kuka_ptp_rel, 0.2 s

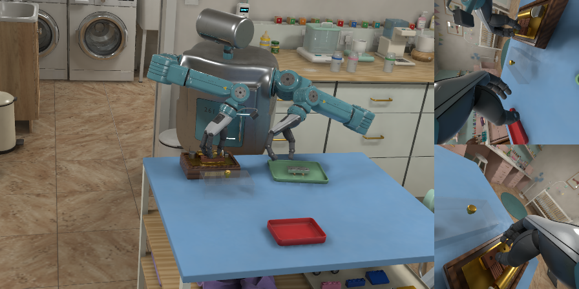R joints 120 -8 -99 95 78 -106 135, 477 53 887, 0 0 -100, 81 -59 0, 24, tips 15 26 125, 24 65 126, 6 66 125. L joints 59 72 -27 133 68 -70 -18, 517 291 938, 49 29 -82, -50 87 1, 41, tips 15 -19 125, 24 -75 125, 6 -75 125. Torso joints 164. Base. Camera 2238 413 1680, -90 -18 -39, -23 97 9

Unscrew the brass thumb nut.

R: GRIP(20.1)
R: SET_thumb({thumb_x 0.0, thumb_y -4.5, thumb_z 0.1})
R: SET_index({index_x 0.0, index_y -3.8, index_z 0.0})
R: SET_middle({middle_x 0.0, middle_y -1.9, middle_z 0.0})
